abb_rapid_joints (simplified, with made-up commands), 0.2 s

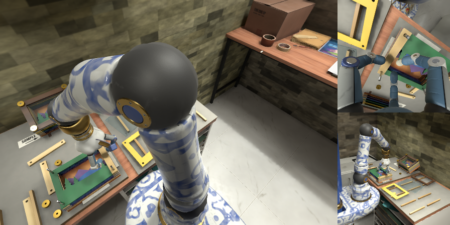R joints -19 5 6 126 -3 51 -64, 361 125 101, -2 -4 -100, 0 100 -4, 38, tips 0 -28 133, 23 14 132, -23 14 132. Torso joints 543. Base. Camera 0 103 662, 50 -40 -77, -63 -78 0
MoveAbsJ [-18.5,5.1,5.5,125.6,-2.7,51.4,-64.0], v10, fine, tool0;
g_MoveTo 38.4;
Set_thumb [0.0,-28.4,132.5];
Set_index [22.9,14.0,132.2];
Set_middle [-22.6,13.8,132.2];
Set_torso [542.6];
Set_base [0.0,0.0,0.0];

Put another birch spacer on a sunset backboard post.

MoveAbsJ [-18.4,3.9,5.6,124.5,-2.5,53.7,-64.3], v80, fine, tool0;
g_MoveTo 39.8;
Set_thumb [0.0,-28.0,132.0];
Set_index [23.0,14.2,132.2];
Set_middle [-23.0,14.1,132.2];
